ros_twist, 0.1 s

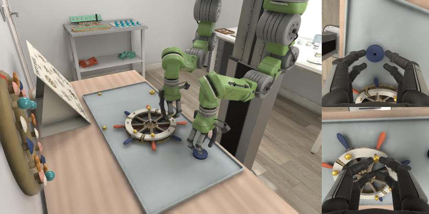R 430 41 74, 0 0 -100, 1 100 0, 11, tips 18 -11 147, 18 16 147, -18 7 146, -18 -5 146. L 415 248 54, 0 -1 -100, 97 24 0, 42, tips 19 29 147, 18 -29 147, -18 -29 147, -18 29 147. Base. Camera 881 723 630, -43 -72 -54, -87 50 3

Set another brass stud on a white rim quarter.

right_twist: {linear: {x: 0.000, y: -0.005, z: -0.067}, angular: {x: 0.00, y: 0.00, z: 0.00}}
right_gripper: {position: 0.000}
right_thumb: {thumb_x: 0.000, thumb_y: 0.000, thumb_z: 0.000}
right_index: {index_x: 0.000, index_y: 0.000, index_z: 0.000}
right_middle: {middle_x: 0.000, middle_y: 0.000, middle_z: 0.000}
right_ring: {ring_x: 0.000, ring_y: 0.000, ring_z: 0.000}
left_twist: {linear: {x: 0.000, y: 0.000, z: 0.000}, angular: {x: 0.00, y: 0.00, z: 0.00}}
left_gripper: {position: 0.042}
left_thumb: {thumb_x: 0.000, thumb_y: 0.000, thumb_z: 0.000}
left_index: {index_x: 0.000, index_y: 0.000, index_z: 0.000}
left_middle: {middle_x: 0.000, middle_y: 0.000, middle_z: 0.000}
left_ring: {ring_x: 0.000, ring_y: 0.000, ring_z: 0.000}
cmd_vel: {linear: {x: 0.000, y: 0.000}, angular: {z: 0.00}}
